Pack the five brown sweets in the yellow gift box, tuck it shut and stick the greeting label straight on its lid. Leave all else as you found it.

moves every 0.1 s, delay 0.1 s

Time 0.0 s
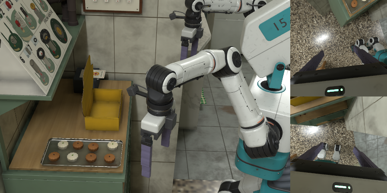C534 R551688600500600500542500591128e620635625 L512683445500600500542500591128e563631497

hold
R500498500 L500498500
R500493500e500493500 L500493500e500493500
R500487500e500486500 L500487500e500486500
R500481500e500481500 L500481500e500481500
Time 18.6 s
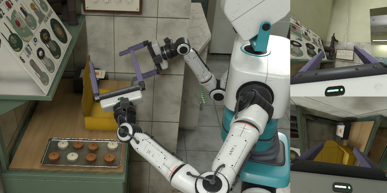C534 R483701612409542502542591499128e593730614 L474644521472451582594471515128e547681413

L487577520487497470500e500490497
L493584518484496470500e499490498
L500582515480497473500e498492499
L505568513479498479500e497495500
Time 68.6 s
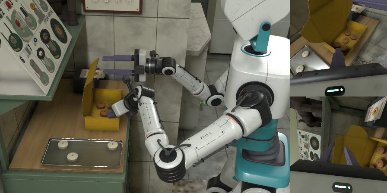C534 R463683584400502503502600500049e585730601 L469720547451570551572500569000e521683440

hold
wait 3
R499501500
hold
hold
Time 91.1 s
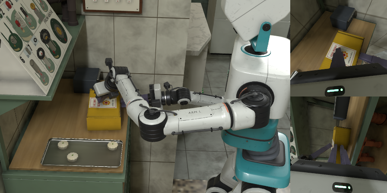C534 R479728580401515499515599500013e616738599 L458720573465578552584501555000e509670469

L531505499
R498501500500500499500 L529505500
L519505500
hold
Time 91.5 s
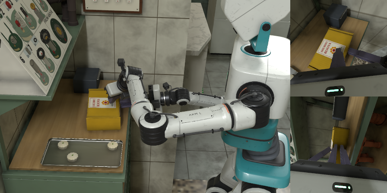C534 R479729580401515499515599500013e615738600 L470721574465578552584501554000e510671465

L504504500
hold
R500499502500500500505 L503501499499500499510
R511494510 L504487496499500499509e499488497
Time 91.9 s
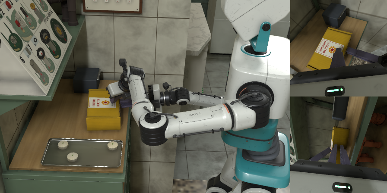C534 R479729580401516499516599500013e615738600 L471721574466578552584501554000e510671465

R522487520500500500531e518497526 L505472490500500499538
R521481527e514493535 L509469478
R512478531500500499540e505491537 L513478468500500500540
R505477533500500500529e499489537 L514485463500500500540
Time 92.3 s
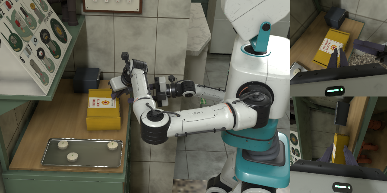C534 R486723590401516499516599500053e620737610 L475711567466579552584500554012e510665460

R503477534500500500537e499487537 L515486463500500499540
R504476535e499484536 L517486463500500499540
R504477532e501484533 L515487465499500500540
R502486519e501490520 L509493478499500500540
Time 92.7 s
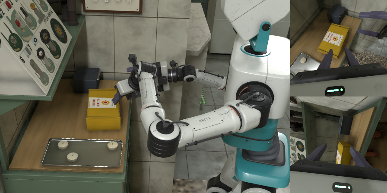C534 R487712605401516499516599500100e620731626 L482704551466578552584500555050e516662444

Re500497506 L503498493500501499540
L500501500500501499533
hold
L500500500
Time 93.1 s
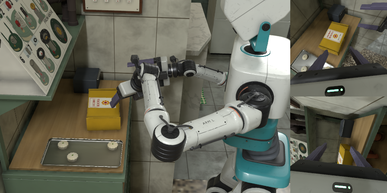C534 R487710609401516499516599500100e619728632 L483703547467579552584500554090e519661438

hold
hold
hold
hold
L483504512500499500460
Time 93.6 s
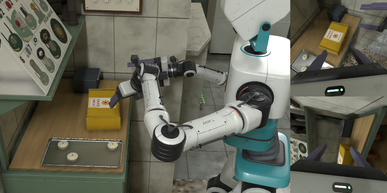C534 R487710608401516499516599500100e620728631 L483703547467579552584500554099e518661439

L465508523500498500460
L459511527500497500460
L459510527500497501500
L460509527500497501460
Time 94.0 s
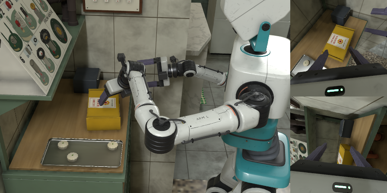C534 R487710609401516499516599500100e619728631 L471706555466579551583499556089e514663448

L460510527500497501460
L464513526500498501460
L470516524501498501460e496505532
L480519520501498501460e498505525
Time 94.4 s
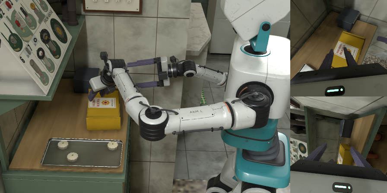C534 R487710609401516499516599500100e619728631 L452712567464579550581500559032e509666464

L488521516500499501479
L494518510
L498513503
L500507500
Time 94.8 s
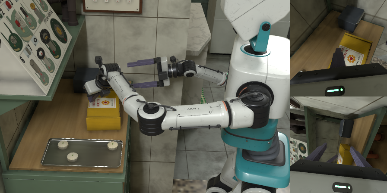C534 R487710609401516499516599500100e619728631 L448720573463579549580500560000e509669474

L501503499
L503499500
L506494500
L511494500
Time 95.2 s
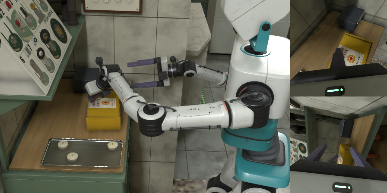C534 R487710609401516499516599500100e620728631 L448720573463579549580500560000e509669473

L515499500
L511506500
L505509500
L502507501
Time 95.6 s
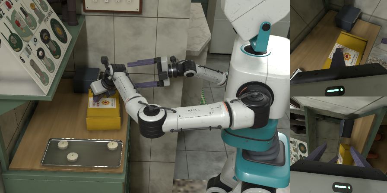C534 R487710608401516499516599500100e620728631 L453720573463579549580500560000e509669471

L501503500
L503495499
L504486496
L503478495
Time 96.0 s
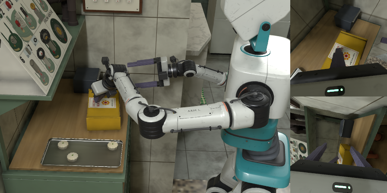C534 R487710609401516499516599500100e620728631 L454719573463579549580500560000e509669471

L504480495
L502487498
hold
hold
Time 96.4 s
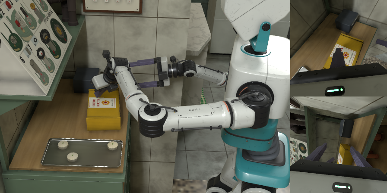C534 R487710608401516499516599500100e620728631 L455712571463579549580500560000e509666469

hold
L510491488500500500510e501492485
L521482475500500500531
L528481470
L532487472500500500540
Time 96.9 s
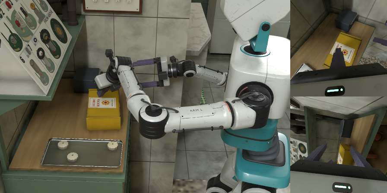C534 R487710609401516499516599500100e619728631 L460708566463579549580500560000e510663462

L533492474500500499540
L534495474500501499540
L535496473500501499540
L533496475e511494473
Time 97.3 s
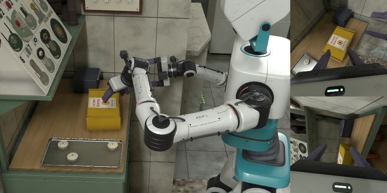C534 R487710609401516499516599500100e619728632 L474704554463578550580500560080e514662448

L520497484
L507499495
hold
hold
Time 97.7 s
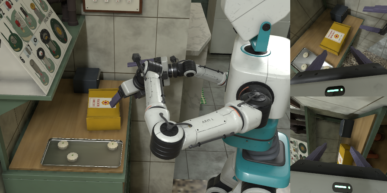C534 R487710608401516499516599500100e620728631 L484702547463578550580500560100e518661440

hold
hold
hold
hold
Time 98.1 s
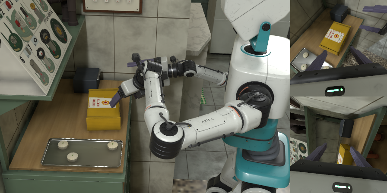C534 R487710608401516499516599500100e620728631 L484702548464579550580500559100e517661440

hold
hold
hold
hold
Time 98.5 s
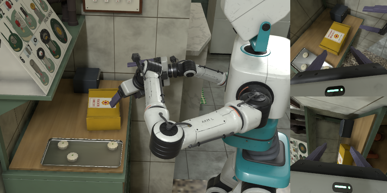C534 R487710608401516499516599500100e620728631 L484702548464579550580500559100e517661440

done
